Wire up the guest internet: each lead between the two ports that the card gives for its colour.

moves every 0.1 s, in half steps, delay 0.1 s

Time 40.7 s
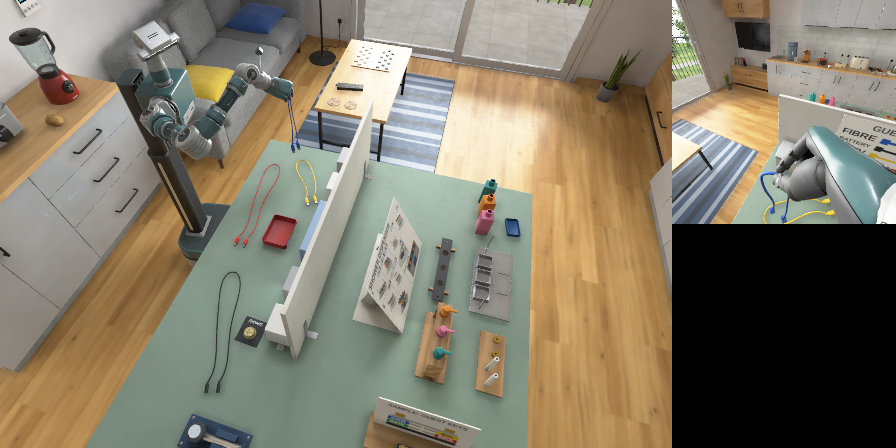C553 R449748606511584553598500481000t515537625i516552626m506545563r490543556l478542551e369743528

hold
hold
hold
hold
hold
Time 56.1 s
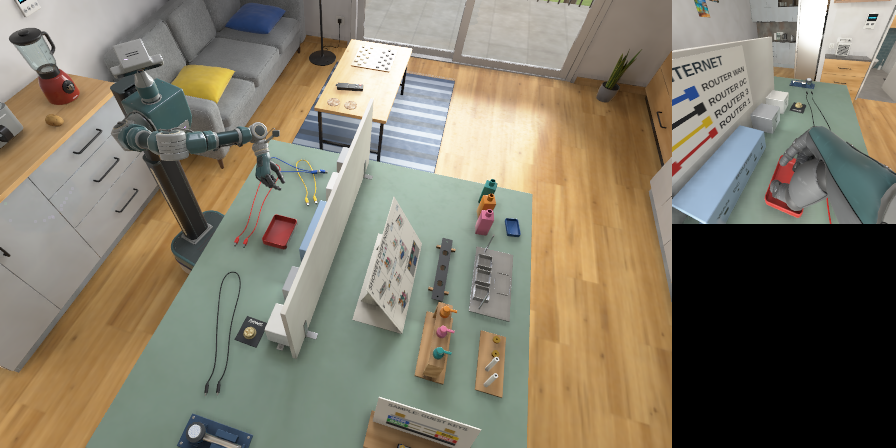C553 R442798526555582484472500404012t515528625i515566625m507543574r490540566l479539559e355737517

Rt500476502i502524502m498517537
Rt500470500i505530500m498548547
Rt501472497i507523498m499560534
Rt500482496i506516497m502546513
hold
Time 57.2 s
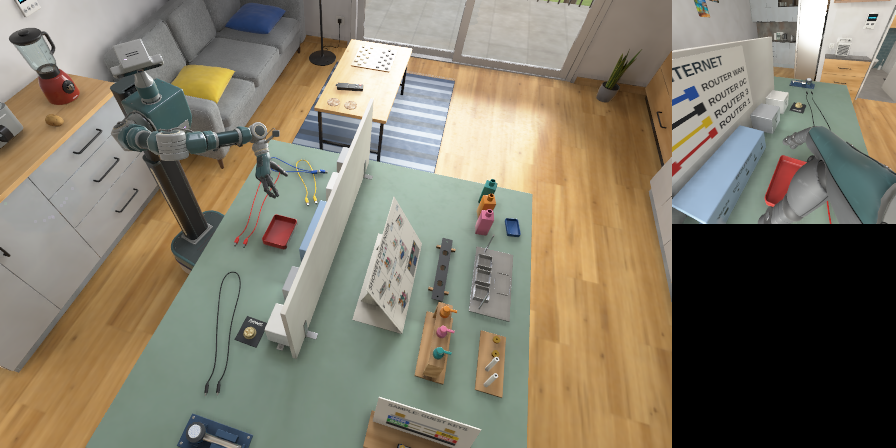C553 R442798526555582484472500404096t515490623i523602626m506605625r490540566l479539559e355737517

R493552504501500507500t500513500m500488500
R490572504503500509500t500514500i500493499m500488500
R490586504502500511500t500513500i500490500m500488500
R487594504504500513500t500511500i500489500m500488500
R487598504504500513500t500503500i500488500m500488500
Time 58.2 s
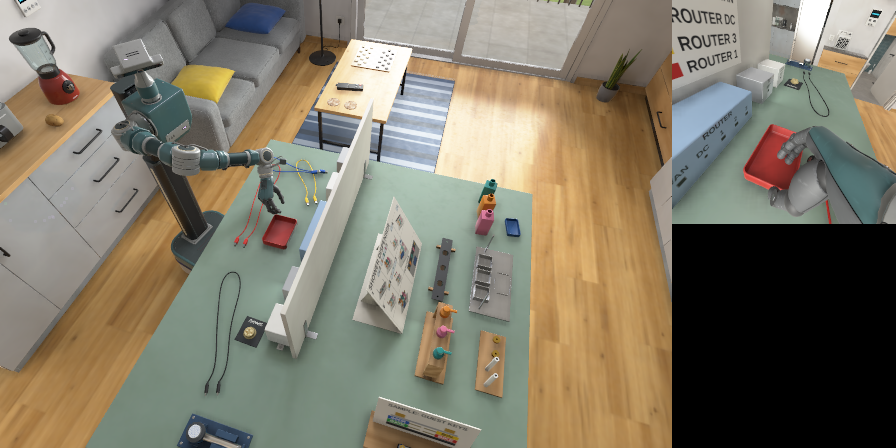C553 R437834526540591488472500404039t515520624i524574626m506574625r490540566l479539559e361757518

Rt500503500i500497500m500498500
Rt500501500i500500499m500501500
Rt500500501i500501500
R499498501t500499500i500501500m500501500
hold
hold
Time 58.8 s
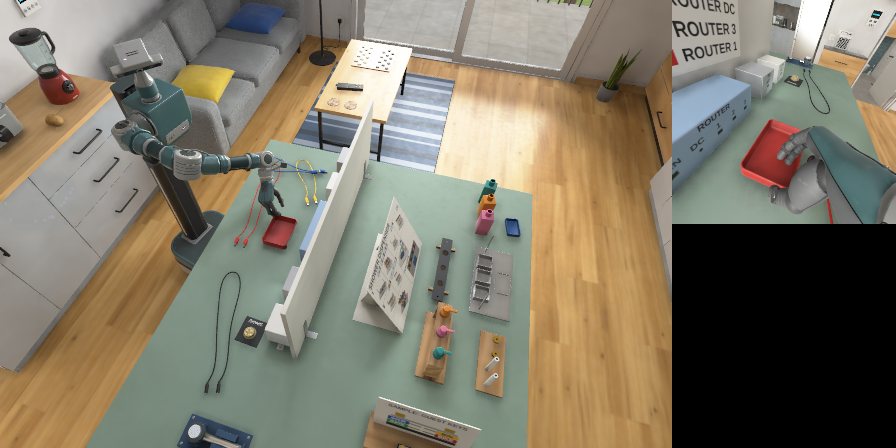C553 R436837526539591488472500404036t515521624i524572625m506573625r490540566l479539559e361761517

hold
hold
R500498503
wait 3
R504508502
R513520499
R520536498
R523546498
R517546498
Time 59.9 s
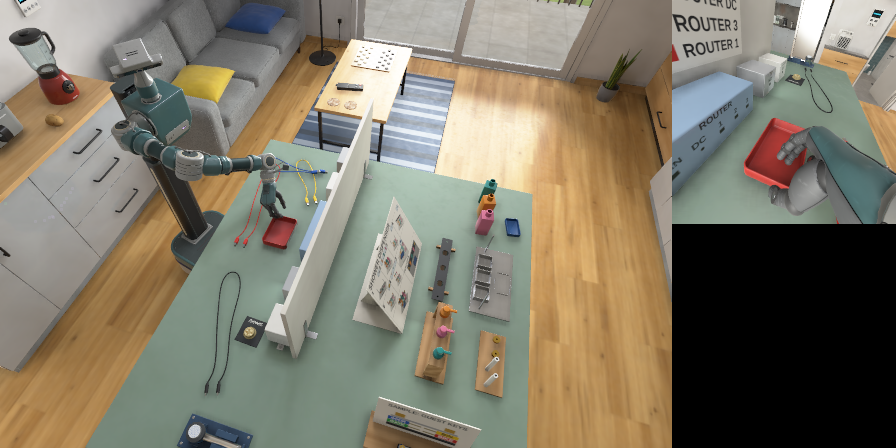C553 R439843525539591488472500404036t515521624i524572625m506573625r490540566l479539559e363766520

R508542500
R501530501
R499518501
R499508501
hold
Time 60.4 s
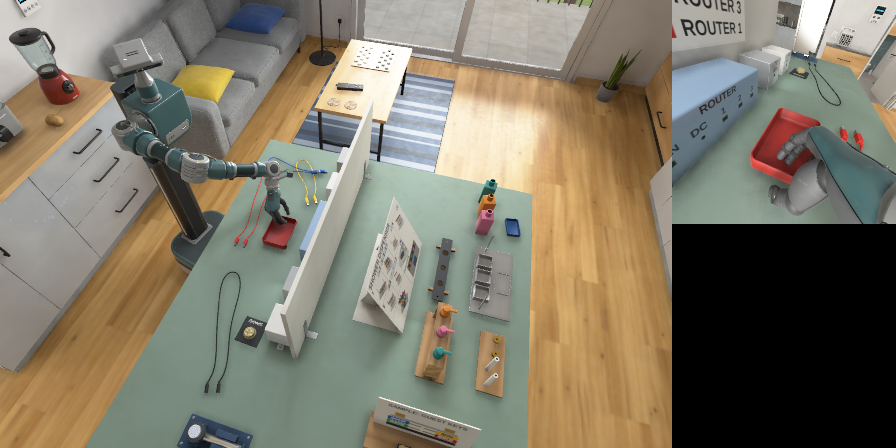C553 R441851525539591488471500404036t515521624i524572625m506573625r490540566l479539559e364770522

hold
hold
Rt500505500i500495500m500495500
hold
Rt500505500i500495500m500495500
Rt500504500i500495500m500495500
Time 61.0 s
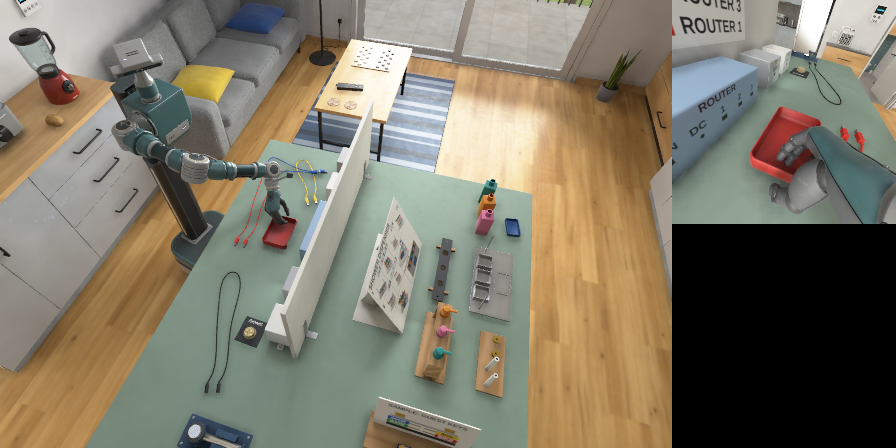C553 R441851525539591488472500404029t515524624i524569625m506569625r490540566l479539559e364771522

Rt500504500i500495500m500495500
Rt500504500i500495500m500495500
Rt500504500i500495500m500495500
Rt500504500i500495500m500495500
Rt500504500i500495500m500495500
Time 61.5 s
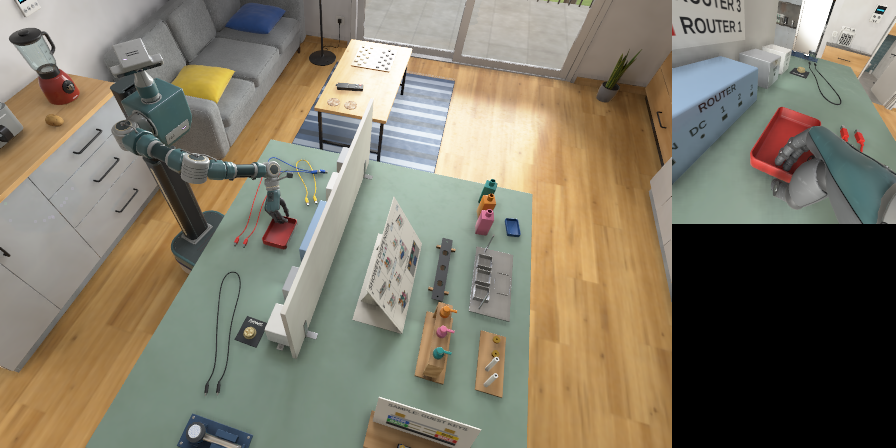C553 R441851525539591488472500404016t515530624i524561625m506562625r490540566l479539559e364771522

Rt500504500i500495500m500495500
Rt500504500i500494500m500495500
Rt500505500i500494500m500495500
Rt500505500m500495500
Rt500505500
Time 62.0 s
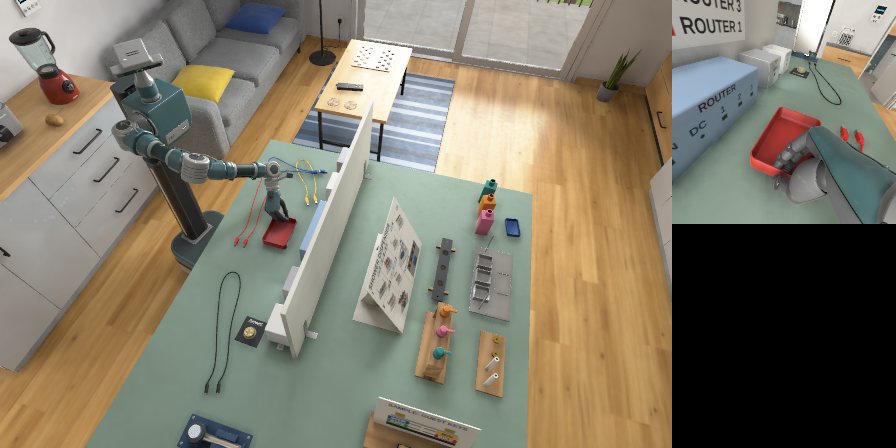C553 R441851525539591488471500404002t515536624i524553626m506554626r490540566l479539559e364771522

R500496503t500508497i499495498m500497498r500500499
R499492501t501516493i498491496m499493495r500500497l500500498
R496484498t502522490i497488495m499490494
R493474493r500500497l501500497
R488464481t503522491i496488495r500500497
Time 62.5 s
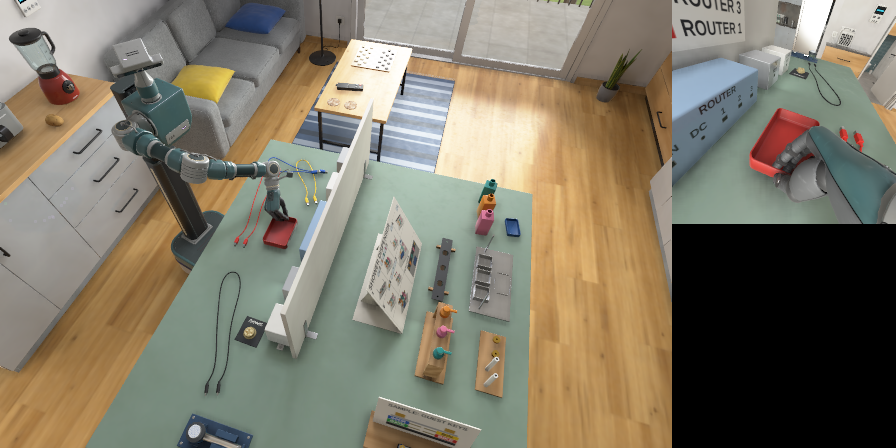C553 R441850525539591488472500404000t515539624i524551625m506552625r490540564l479539558e363770522

R482456465r500500497l501501498
R476456454r500500497l500500498
R474460451
R478470458m498490494r500501497l500500498
R484478471
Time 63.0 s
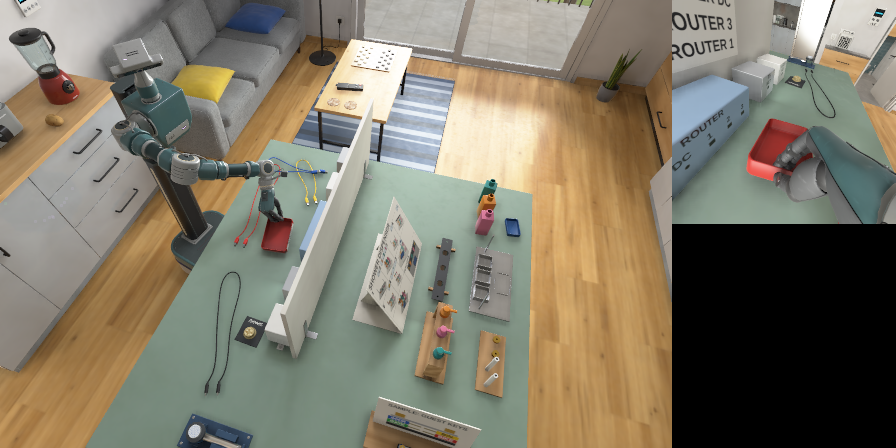C553 R437840515539591489472500404000t515539624i524552626m507552625r490540560l479540554e358762513

R491488484t502520491l500501498
hold
R497498503r499501499l500501498
hold
hold
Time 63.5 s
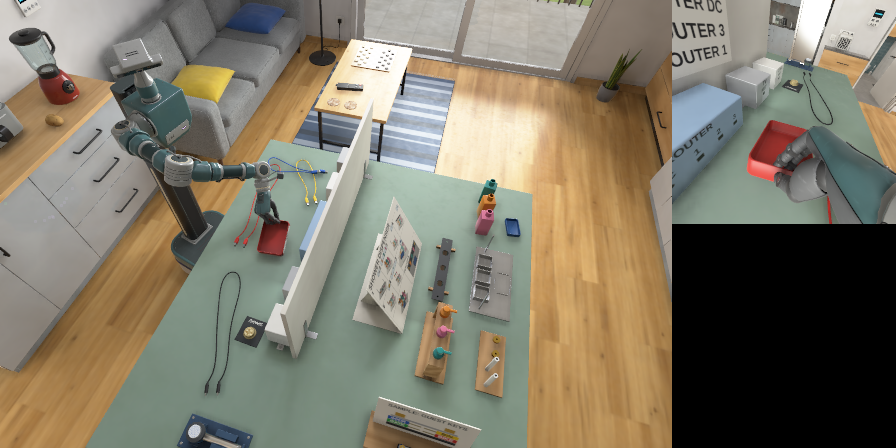C553 R435837511539591489472500404000t515540623i524552626m505552625r490541557l478541552e355760509

R495494494t503520492i496487494r500502499l500501500
R488490484
R476484465
R465478451
R456474435
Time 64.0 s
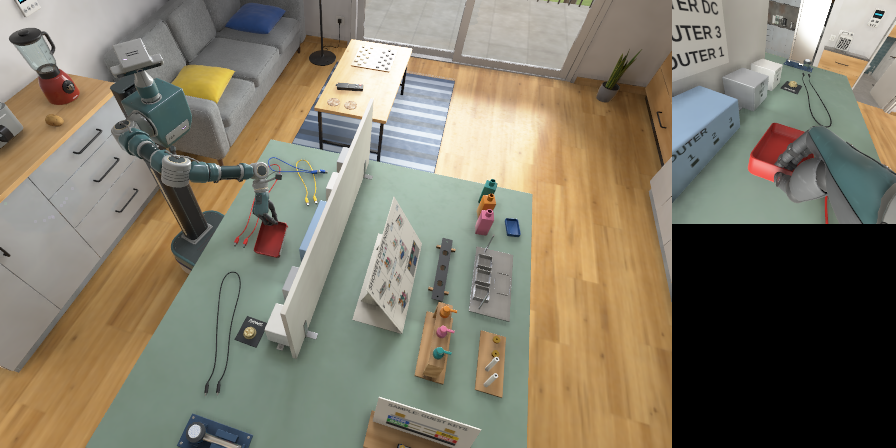C553 R432836507539591489472500404000t515540623i522553626m505552625r490543556l478542551e352758506

R449476424
R444482416
R440486411
R437490408
R437492408
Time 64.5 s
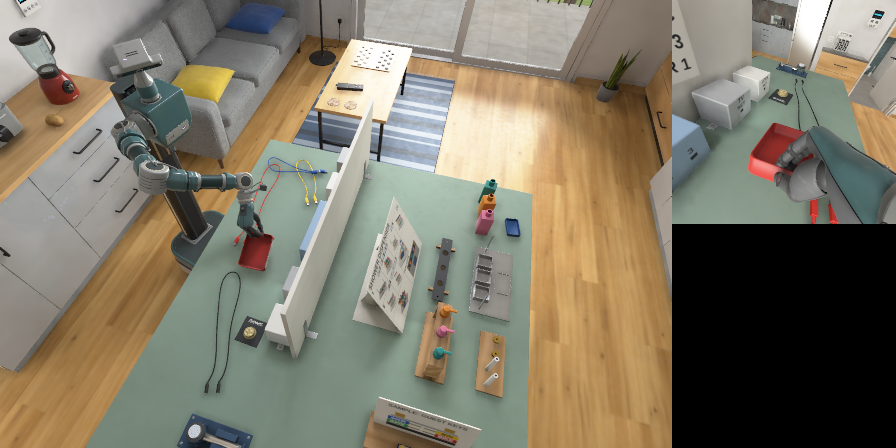C553 R419831487539591489472500404000t515540623i522553626m505552625r490543556l478542551e336753493

R436496407
R436496407t502519492i498485494m500490495
R434496408e421516467
R433498410e419518471
R428500414
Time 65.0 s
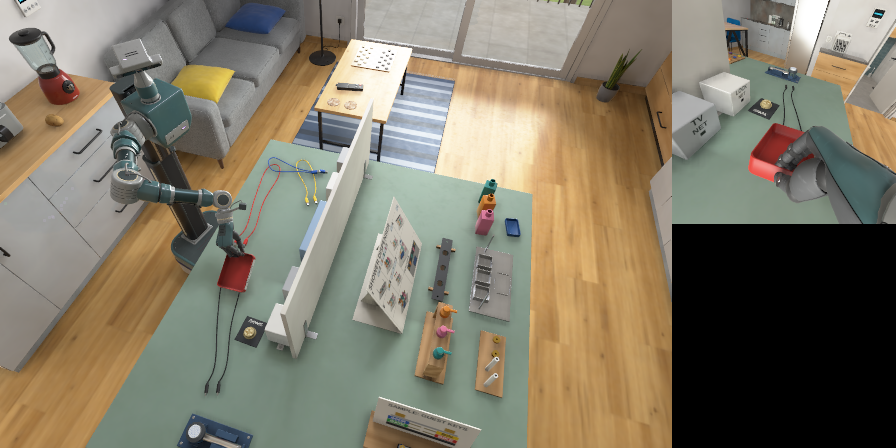C553 R403830463539591489472500404000t515540623i521553626m505552625r490543556l478542551e316753483

R427500415
R424502418
R424504418
R424504418e425524493
R425502416
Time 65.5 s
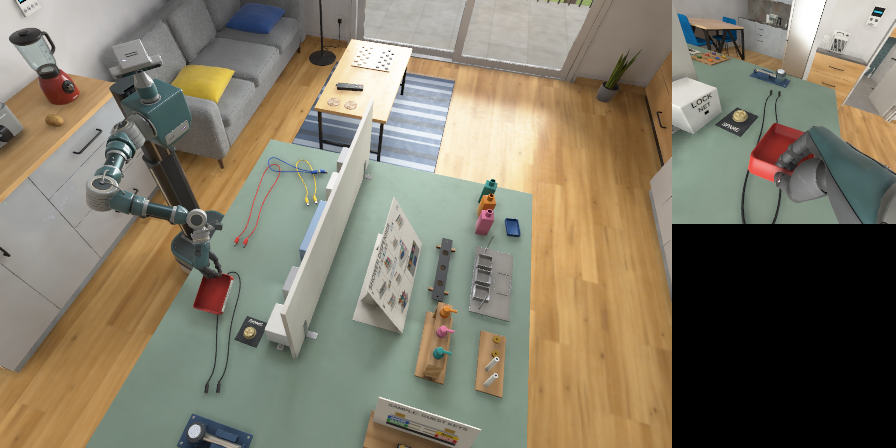C553 R383831439539591489472501404000t515540623i521553626m505551625r490543556l478542551e292758479

R425504419
R428504422t501519493m500491495
R436512431
R446520438
R461532452
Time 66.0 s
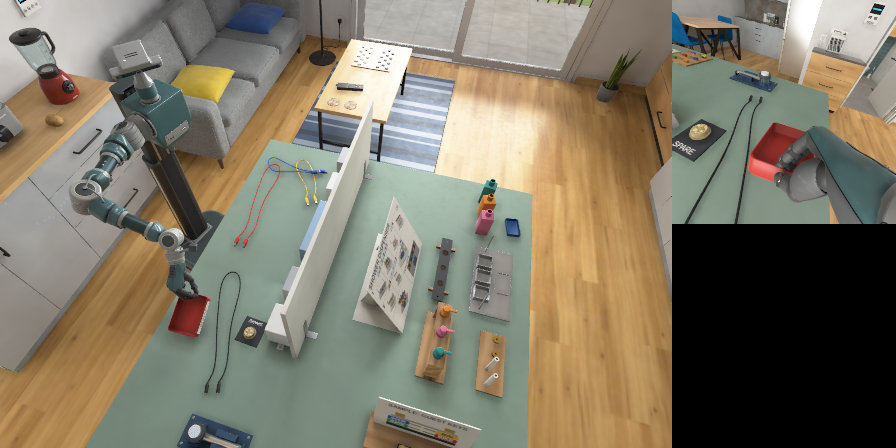C553 R367833420539591489472501404000t514539624i521553626m506551625r490543556l478542551e281761479

R472540464
R481542477
R487540482
R492536491
R496532496
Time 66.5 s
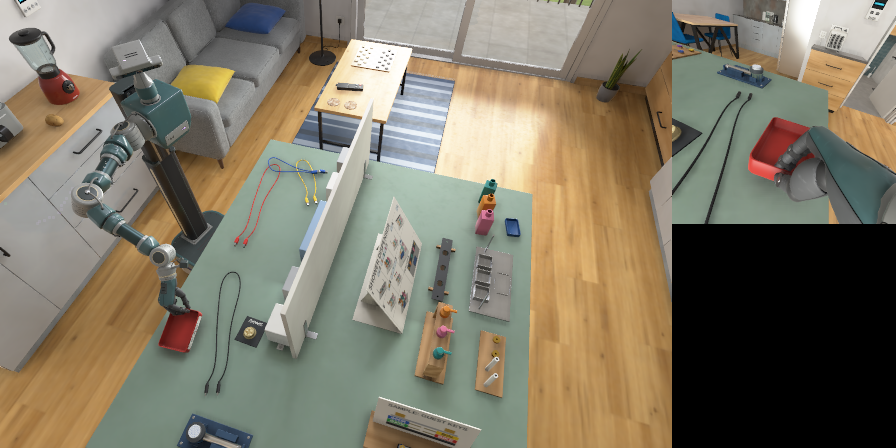C553 R360843410539591489472500404000t514539624i521552626m507552625r490543556l478542551e281765478

R499528501
R499524501
R499516501
R497510503t502521491i500488495
hold
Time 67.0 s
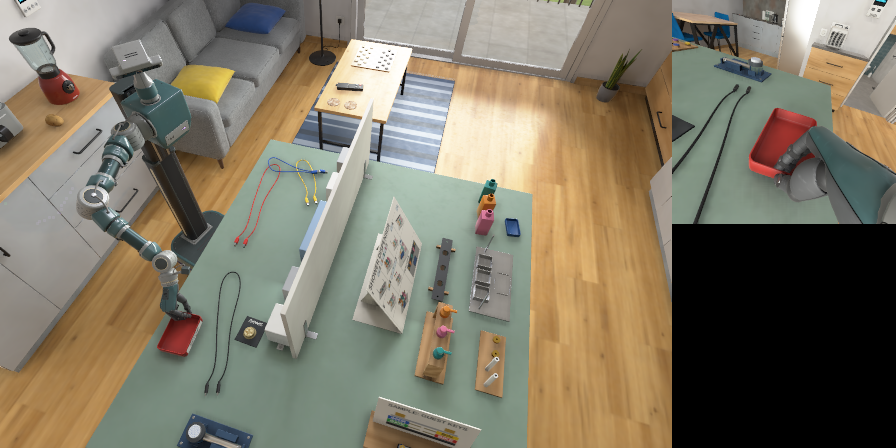C553 R359850409539591489472500404000t514538624i521551625m507552625r490543556l478542551e284768478

Ri499490495
Ri497492497
hold
R500498503t501516494i497494498m499492496
Rt500505499i499497499m500497499
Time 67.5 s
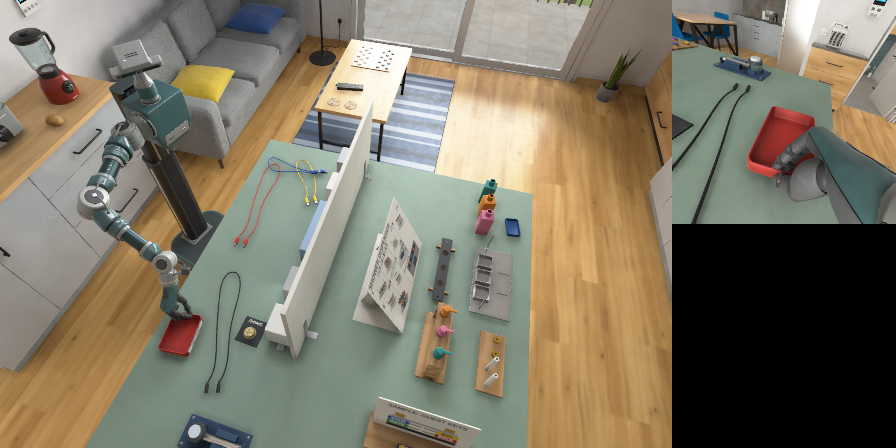C553 R359851409539591488471500404000t514539624i525550626m507552625r490543556l478542551e284768478

Rt500499500i501500499m500501500
Rt500499500i501501500
Rt500498499i500502499m500502499
Rt500498500i500502500m500502500
Rt500495500i500507500m500507500r500499501l500499501
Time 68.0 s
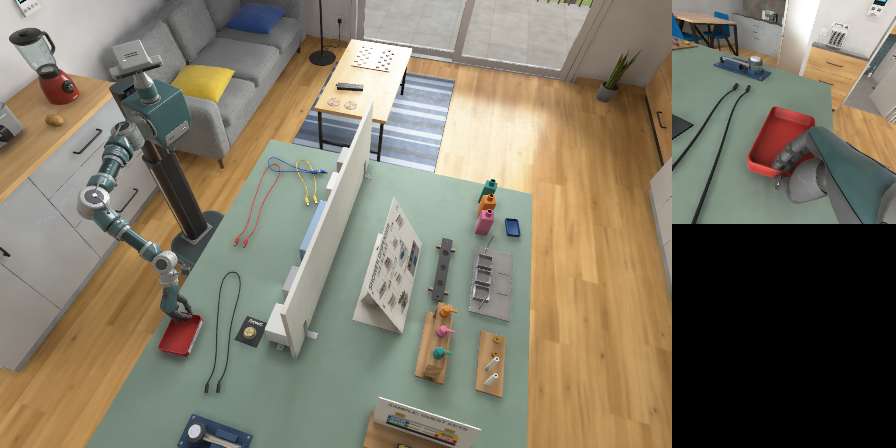C553 R359851409539591489471500404003t514535624i525552625m507554625r490543556l478542551e284768478

Rt500490500i500513500m500512500r500500503l500500503
Rt500488500i500516500m500514500r500499504l500499504
Rt500492500i499512500r500497505l501498506
Ri499506500m499505500r500498506
Rl500500502
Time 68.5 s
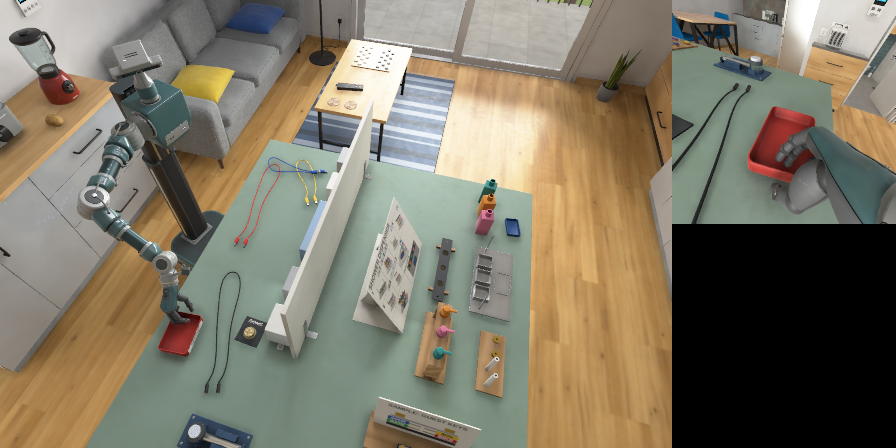C553 R359851409539591489472500404030t514524624i524569625m507569625r490540561l478540557e284768478

Rt501500500r500501503l500500502
R500492503r500500502
R498486504e504488499
R501472507e497486500
R505460512l501499500
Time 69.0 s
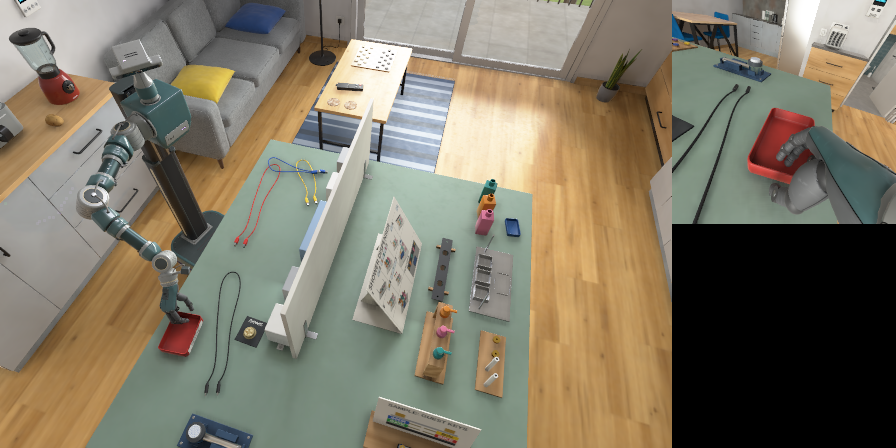C553 R359849409539591488471500404031t515523624i524570625m506570625r490540566l478540559e284766478

R512444519
R519432526
R526428534
R528434536
R523450531
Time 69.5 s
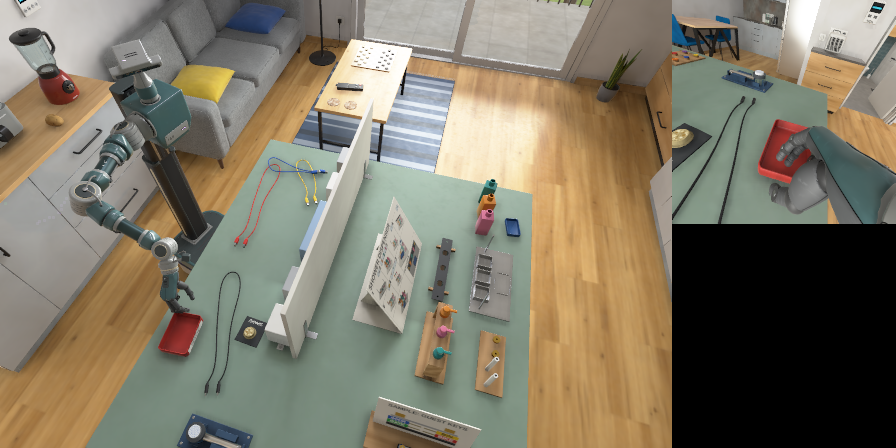C553 R364835415539591488471500404031t515524624i524570625m506570625r490540566l479539559e281762479

R515466519
R507484510
hold
hold
R500498503
hold
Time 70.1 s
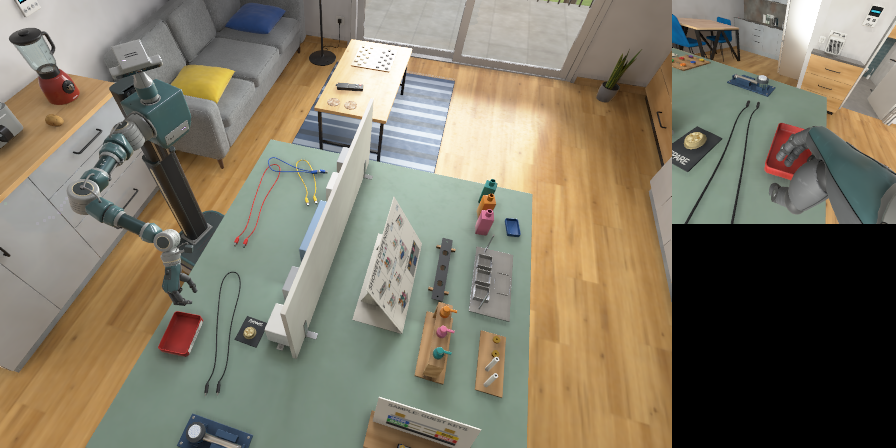C553 R367829418539591488472500404031t515524624i524570625m506570625r490540566l479539559e281760479

Rt499496501i499505502m500496498
Rt499486502i497517503m499483487
Rt500474501i496528501m499474468
Rt501470498i495528497m500481462
Rt501478496i494518495m501492469
Rt500489497m501499481
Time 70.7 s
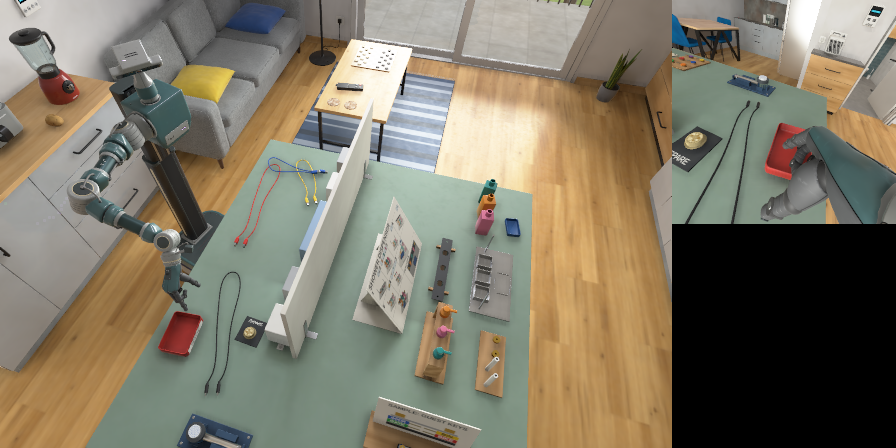C553 R367829418539591488472500404062t515495625i519601626m505544588r490540566l479539559e281760479

hold
Rm500499495
hold
R500498508500504500500t500511501i499495500m500500499
R502500517499510499500t500516501i499490500
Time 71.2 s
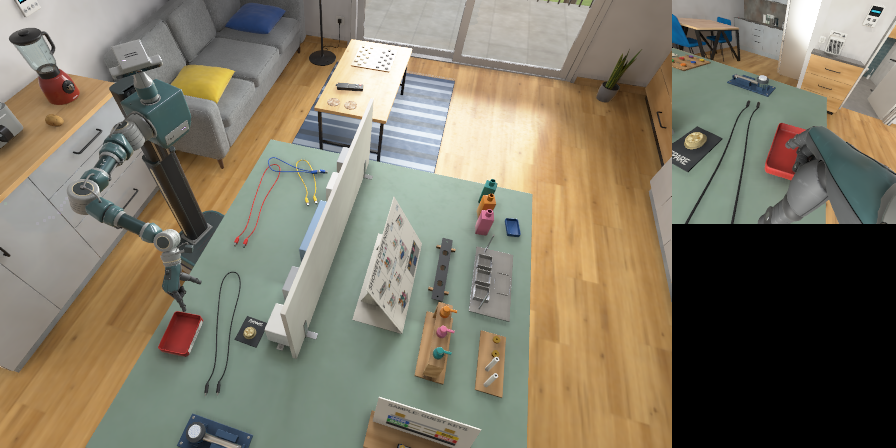C553 R366829418539591488471500404066t515491623i515599626m506543574r490540566l479539559e281760479

R507500534496520496500t500516501i500491500
R508502553492532494500t500513500
R513502570490542493500t500514500i500493499e544494497
R515502581489552491500t500514500i500490500
R519502586488556492500t500512500i500489500
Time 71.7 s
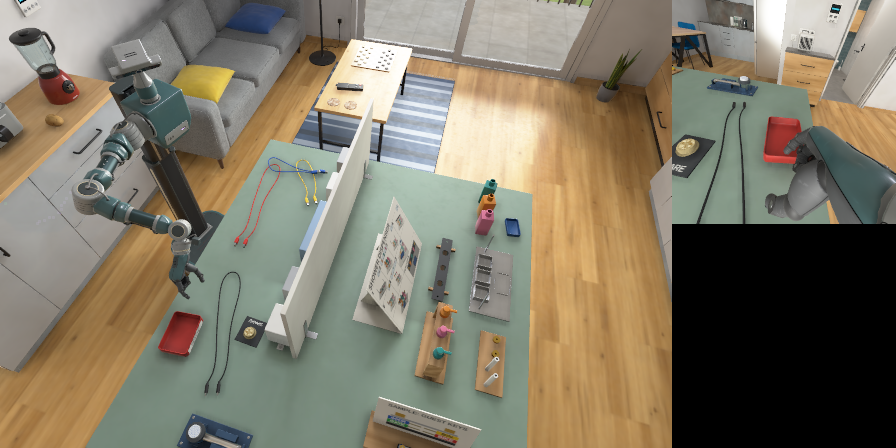C553 R368829428539588474448497415037t515513624i515587625m506544574r490540566l479539559e285760478

R519506588486558494500t500509500i500488500
R519506588485558495500t500508500i500488500
R521504590485560495500t500503500i500491500
R522504589485560498500t501504499i501493499m500500499r500500499
R522506589484560501500t500499500i500497500m501500500r500500501
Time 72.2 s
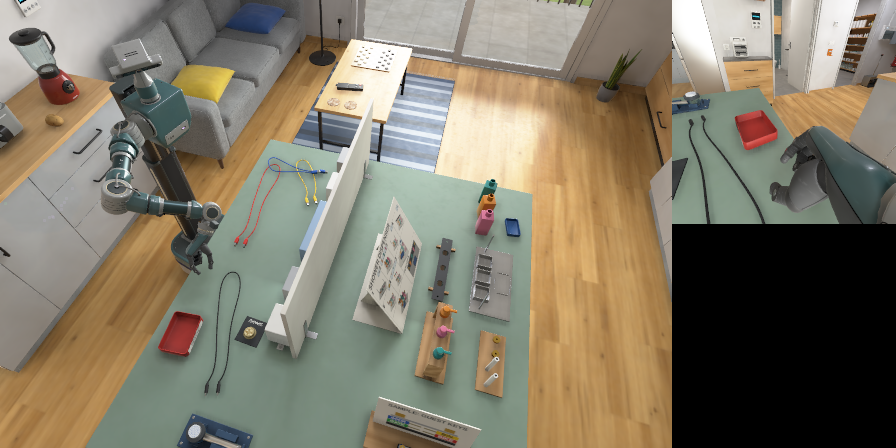C553 R373830451520580444411492456016t515525624i515569625m506544574r490540566l479539559e313763481

R521506584486556502500t500500499i500497500m500500501r500500501
R518504576487550501500t501508499i501490498m500500499r500500499l500501499
R513502559490540501500t500500501i500498500m499500500r500500499l500501500
R510500540493528501500t500501500i500497499
R505498523496518501500t500508498i500492498m500500498r500500498l500500499
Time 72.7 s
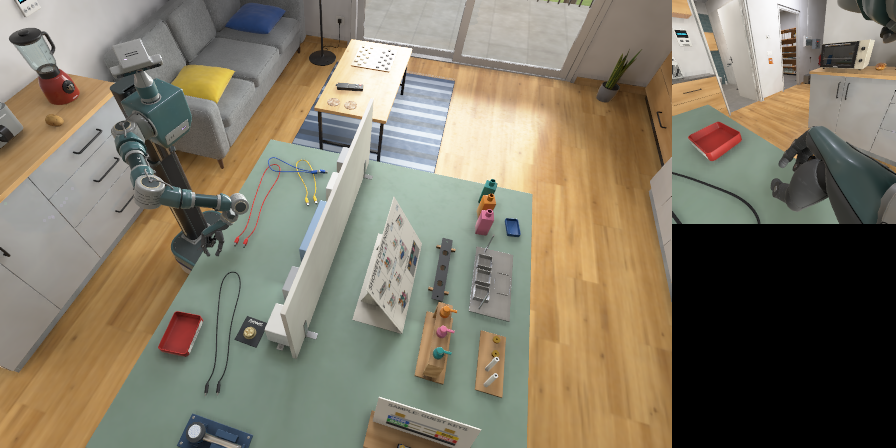C553 R377831466496574433401488493010t515528624i516563625m506543574r490540565l479540559e331766489

Rt499500500i499502500m500500501r500500501l500499501e522484515
Rt500498501i499505501m500500501
R500498503
hold
Rt500499500 B500503501
